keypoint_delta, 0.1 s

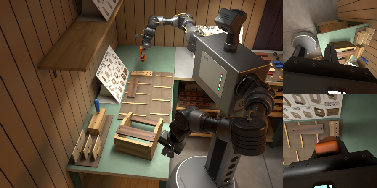R -26 1036 1717, -31 95 -1, -5 0 100, 42. L 78 954 702, -28 95 15, -84 -32 45, 0. Base. Camera 1264, -2 65 76, 100 3 0

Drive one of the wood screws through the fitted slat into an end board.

R498499497501499509501499489 L500500500496499502504502498 B500500500
